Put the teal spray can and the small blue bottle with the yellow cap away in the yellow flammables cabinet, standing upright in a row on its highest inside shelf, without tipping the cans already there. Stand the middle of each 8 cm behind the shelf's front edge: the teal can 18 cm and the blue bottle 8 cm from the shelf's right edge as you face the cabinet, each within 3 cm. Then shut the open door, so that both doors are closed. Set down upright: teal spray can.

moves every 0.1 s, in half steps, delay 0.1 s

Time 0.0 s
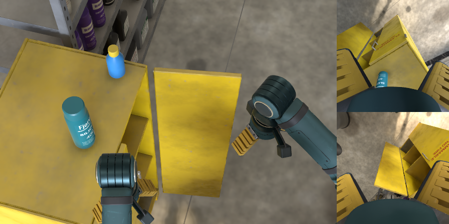C562 R548797390500600500413500451087e603791342 L470802352500600500413500451087e473791277

hold
R479508506507496506500
R447522517514492516500
R425532523519488523500
R416534527522486526500
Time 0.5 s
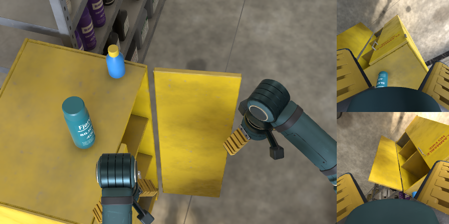C562 R541800392492599507415497448087e602791342 L470802352500600500413500451087e473791277

R416534527525486527500
R418534526525486527500
R418534526526486529500
R416534527524486530500
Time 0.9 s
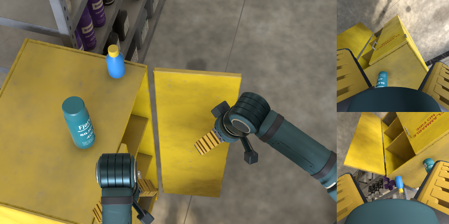C562 R522807398472593522422491438087e602791342 L470802352500600500413500451087e473791277

R416532527523486528500
R416532527525486527500
R416534527525486527500
R415534525523486528500
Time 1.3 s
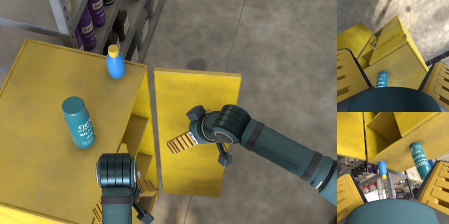C562 R504815404451581533431488428087e600791344 L470802352500600500413500451087e473791277

R416534527524486530500
R416534527526486529500
R418534526525486527500
R418534526525486527500
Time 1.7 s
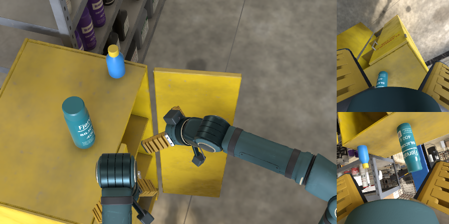C562 R486822409433563540442489420087e594791350 L470802352500600500413500451087e473791277

R419534528523488528500
R419532528523488528500
R429528522522488524500
R443524514516488520500
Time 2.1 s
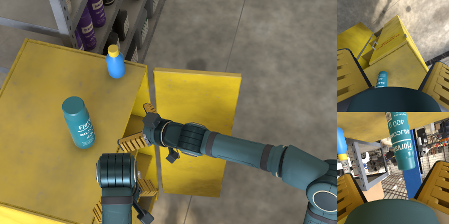C562 R468829415419541542451493413087e584793358 L470802352500600500413500451087e473791277

R455518510512490515500
R462514512511494513500
R457514516514494516500
R447520519517492517500
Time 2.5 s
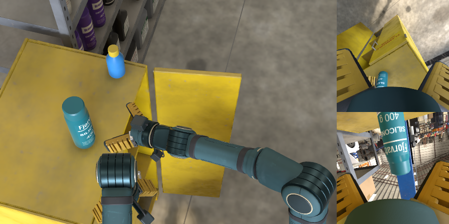C562 R458833418412528540458496409087e571792357 L470802352500600500413500451087e473791277

R454518515514494514500
R477510508
hold
hold
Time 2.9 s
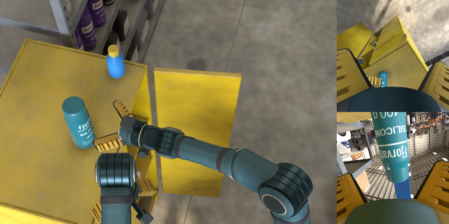C562 R450836420409518538461500408087e559795357 L469802352500600500413500451087e473791277

hold
R464508513
R431512527
R419516534
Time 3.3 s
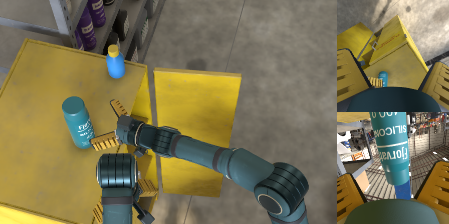C562 R446837422409518538461500408087e556796358 L470802352500600500413500451087e473791277

R424514532
R439510526501500502500
R456506518
R476504511
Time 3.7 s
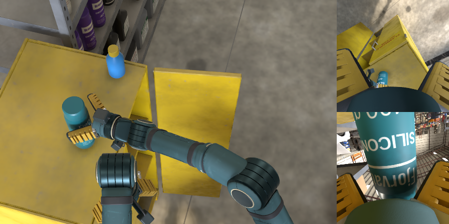C562 R431840428409517538461500408087e542803364 L470802352500600500413500451087e473791277

hold
hold
R502498499500500500462
hold
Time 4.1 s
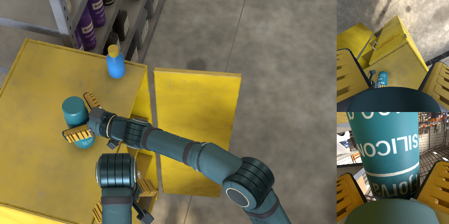C562 R429840429409517538461500408087e540805365 L470802352500600500413500451087e473791277

hold
hold
R500500500
hold
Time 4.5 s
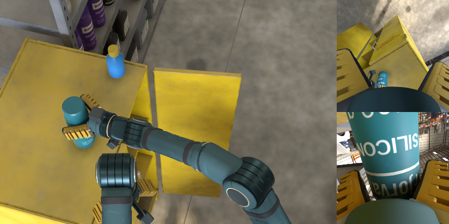C562 R429840429409517538461500408068e540805366 L470802352500600500413500451087e473791277

hold
hold
R500498500
R504488499
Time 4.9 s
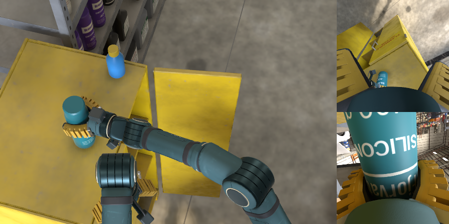C562 R429840429409517538461500408062e540805366 L470802352500600500413500451087e473791277

R508476497
R509464497
R509462497
R506476498
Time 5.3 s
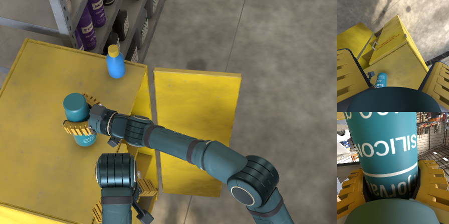C562 R430835429409517538461500408061e543804366 L470802352500600500413500451087e473791277

R504490499
hold
hold
R531498508500498500500
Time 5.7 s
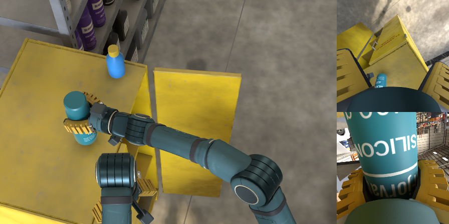C562 R431833429409517538461500408061e545803366 L470802352500600500413500451087e473791277

R563498515500494500500
R591496522500492500500
R603496524500492500500
R607496525500492500500
